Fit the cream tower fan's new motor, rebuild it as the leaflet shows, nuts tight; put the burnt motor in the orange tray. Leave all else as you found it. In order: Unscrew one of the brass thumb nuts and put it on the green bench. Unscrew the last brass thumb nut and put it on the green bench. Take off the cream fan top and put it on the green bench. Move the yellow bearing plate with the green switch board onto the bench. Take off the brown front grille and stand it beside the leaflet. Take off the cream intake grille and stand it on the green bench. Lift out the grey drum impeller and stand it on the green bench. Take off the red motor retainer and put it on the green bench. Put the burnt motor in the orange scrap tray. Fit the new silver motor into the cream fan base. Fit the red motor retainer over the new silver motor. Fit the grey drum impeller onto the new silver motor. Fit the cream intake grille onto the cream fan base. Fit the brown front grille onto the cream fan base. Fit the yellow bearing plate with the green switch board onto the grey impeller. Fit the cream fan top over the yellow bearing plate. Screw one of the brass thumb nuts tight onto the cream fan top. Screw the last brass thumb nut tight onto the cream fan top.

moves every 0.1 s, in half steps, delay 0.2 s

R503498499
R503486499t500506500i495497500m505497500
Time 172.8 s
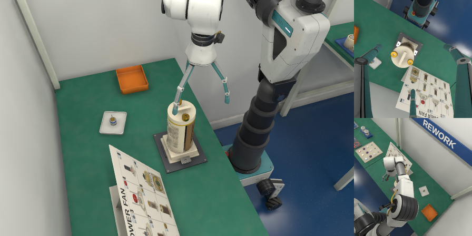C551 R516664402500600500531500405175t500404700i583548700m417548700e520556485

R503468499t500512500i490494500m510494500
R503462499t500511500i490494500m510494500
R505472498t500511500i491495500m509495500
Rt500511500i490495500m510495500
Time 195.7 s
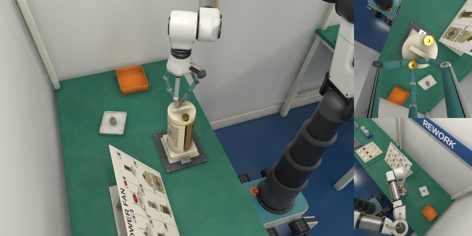C551 R503685416500600500410500456019t500484699i513508699m485508699e535611502

R503496499500366500500t500512496i485490493m516493494
R503496499500364500500t500511497i485491494m515493495
R501496498499364502500
R503496499499364502500
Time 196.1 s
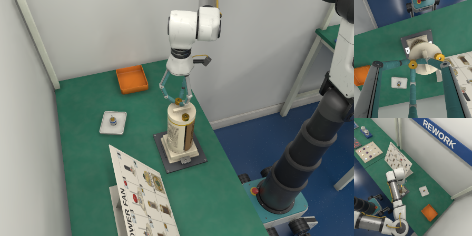C551 R503685416500600500467500406019t500484699i514508699m486508699e534609503

R503498499499366502500t500513496i483489493m517492494e501486504
R503498499502366501500t500511497i485490494m515493495
R501496496502366501500
R503496497500364500500
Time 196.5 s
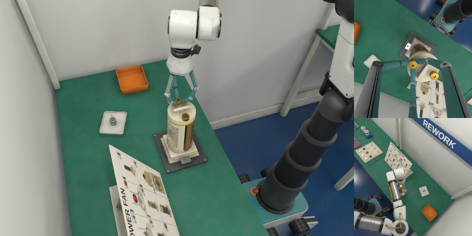C551 R503685417500600499543499410019t500484699i514508699m486508699e534608503

R503496497500364500500
R503496499500364500500t500513496i482490493m516491494e501486504
R503498497500364500500t500511496i485491494m514492495
R503498497500366500500
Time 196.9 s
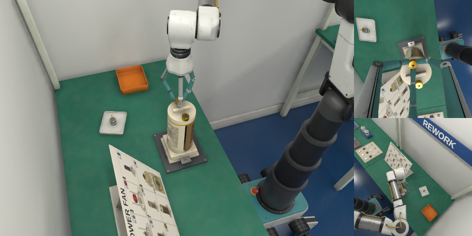C551 R503685417501600500594499467019t500484699i514507699m486508699e534606503

R503496497500366500500t500513496i483490493m517491494
R503496499499366502500t500515496i481489492m518490493
R503496497499364502500t500511497i485491494m514493495
R503496497499364502500e501490503
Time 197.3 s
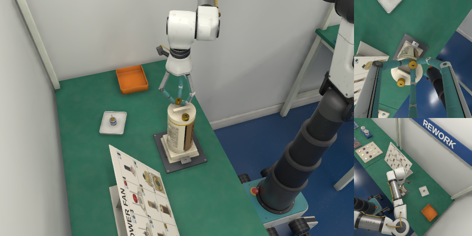C551 R503685416501600500586499551019t500484699i514508699m486508699e533604502

R503498499500372500500i485490494
R503498499500408500500t500512496i483489493m517491494
R503498499500450500500t500511497i485490494m515492495
hold
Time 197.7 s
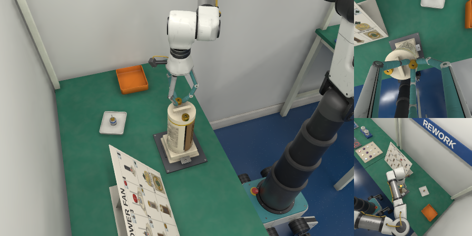C551 R503685416500600500536500593019t500484699i514508699m486508699e533603502

Rm515492494
hold
hold
R503496499500506500500t500505498i492495497m508496497
R503496499500518500500t500501500i500500501m500500501
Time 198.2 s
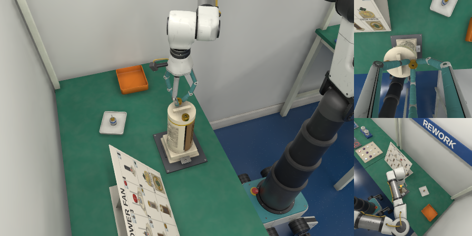C551 R503685416501600500523500597019t500484699i514508699m486508699e533603502

R503498499500554500500t500499500i501501500m499500500
R504498499500592500500t500498500i501501500m499500500e503504503
R504498499500622500500i501501499m498500499
R504498499500632500500t500497500i502501500m498501500
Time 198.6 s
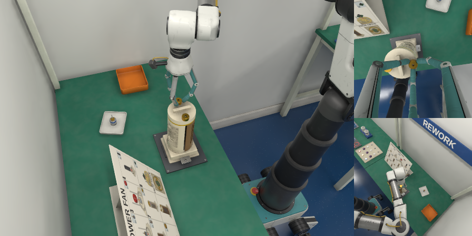C551 R503685416501600500539500592023t500483699i516509700m484509700e533603502

R503498499500636500500t500497500i502502500m497502500
R503498499500636500500i502502500e503504503
R503496497500636500500
R503496497500636500500i501500500
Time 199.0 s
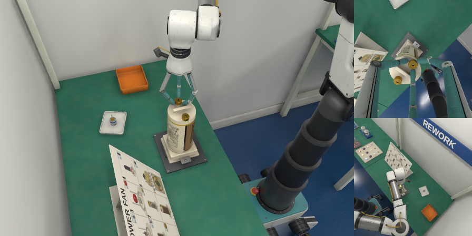C551 R503685417500600499592500540029t500479699i518510700m482511700e534604503

R505498498500636500500
R503498497501636498500
R503500497501638498500e503508503
R501498496500638500500
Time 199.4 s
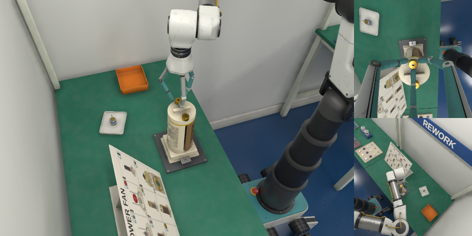C551 R503685417500600499589500454030t500479699i519511700m482511699e534606503

R503498499500636500500
R504498499500636500500
R504498499500636500500e505510504
R503496499500636500500
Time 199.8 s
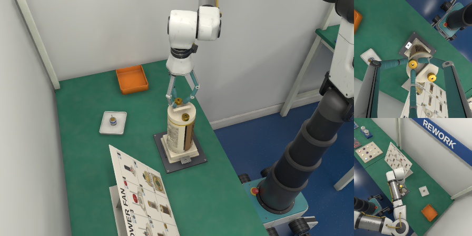C551 R503685416500600499538499408030t500479699i519511700m481511700e534607503

R503498499500636500500
R504498499501636498500e503506503
R503498499500638500500
R503498497500638500500i501502500
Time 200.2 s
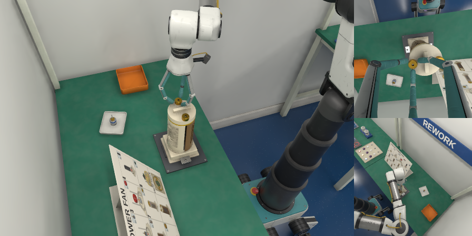C551 R503685417500600500452500412030t500479699i518509699m481511700e535609503

R503498497500636500500
R503498497500636500500i502502500
R503496499500636500500e503506503
R503498499500636500500
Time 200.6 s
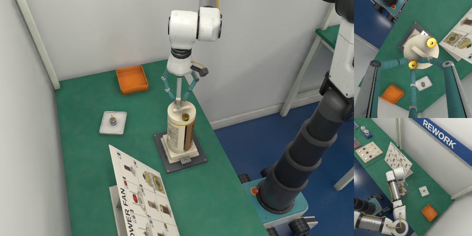C551 R503685416500600500407500463030t500479699i519511699m481511700e535611502

R503498499500636500500
R503498497500638500500i499499500
R503498497500638500500
R503496497500636500500e505508504
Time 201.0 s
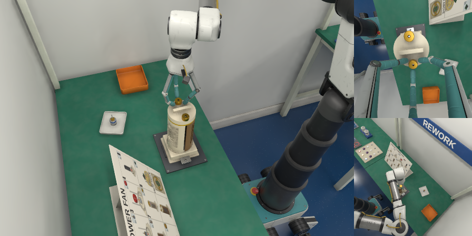C551 R503685416500600500408500540031t500479699i520512699m481511700e535612502

R503498499500636500500
R503498499500628500500t500499500
R503498499500592500500t500498500
R503496499500550500500
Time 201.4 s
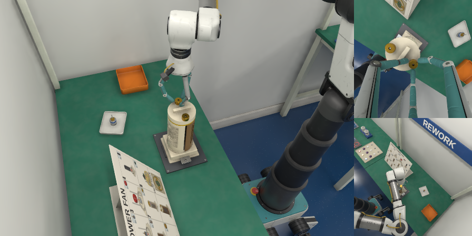C551 R503685416501600500473500596030t500479699i519511699m481511700e535615502

Rt500498501
hold
R503498497
Rt500498500
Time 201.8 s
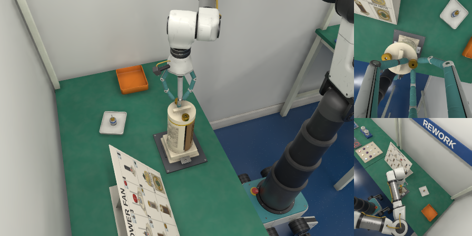C551 R503685417501600500495500600030t500479699i519511699m481511700e536616502

R503498497502498501500t500505500i496498500m504497500
R503498497502494501500
R503498499500488500500t500505500i496498500m505497500
R503498499500480500500t500505500i500499500m505498500
R504498499500456500500t500501500i499499500m501500500
